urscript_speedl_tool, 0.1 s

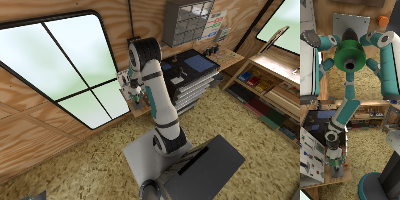R -128 775 580, 0 100 0, -28 0 -96, 65, tips 0 -40 146, 39 -13 146, 24 33 146, -24 33 147, -38 -13 147. Camera 912, 0 82 57, 100 0 0

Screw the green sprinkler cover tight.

speedl(in_tool([0.000, 0.000, 0.000, 0.00, 0.00, 0.00]), a=5)
rq_move(165)
set_thumb([0.000, 0.011, 0.000])
set_index([0.000, 0.010, 0.000])
set_middle([-0.010, -0.010, 0.000])
set_ring([0.000, 0.000, 0.000])
set_little([0.010, 0.010, 0.000])
